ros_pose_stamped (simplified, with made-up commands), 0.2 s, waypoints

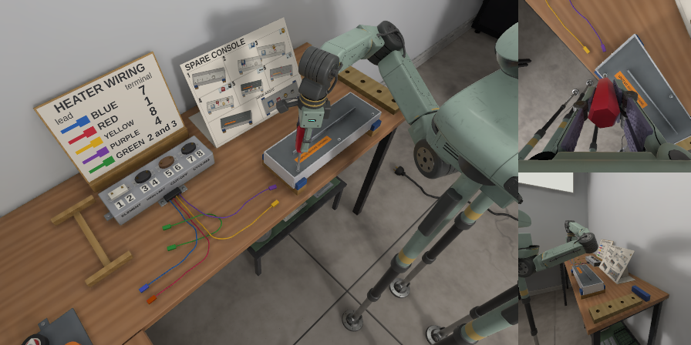R 455 287 220, 1 5 -100, 86 -51 -2, 28. Base. Camera -41 705 960, 51 -28 -81, -51 -86 -2
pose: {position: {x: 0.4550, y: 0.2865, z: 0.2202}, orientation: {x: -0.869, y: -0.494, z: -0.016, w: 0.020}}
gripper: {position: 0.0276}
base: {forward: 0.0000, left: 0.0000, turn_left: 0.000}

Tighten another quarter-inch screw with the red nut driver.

pose: {position: {x: 0.4590, y: 0.2854, z: 0.2203}, orientation: {x: -0.712, y: -0.702, z: -0.009, w: 0.024}}
gripper: {position: 0.0000}
